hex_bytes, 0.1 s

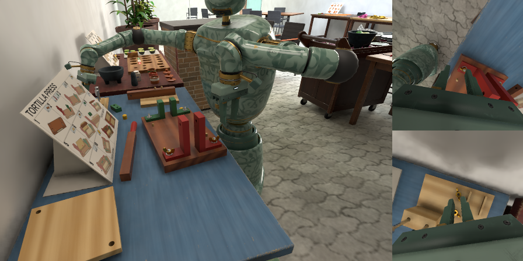R -583 417 1077, -26 93 -27, -73 0 69, 16. L 95 340 651, 0 100 0, -81 0 -58, 36. Base. Camera 483, -2 51 86, 100 3 0

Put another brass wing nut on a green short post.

7EB8048337FB7FF80DDB1800800800800800800AC8800800800
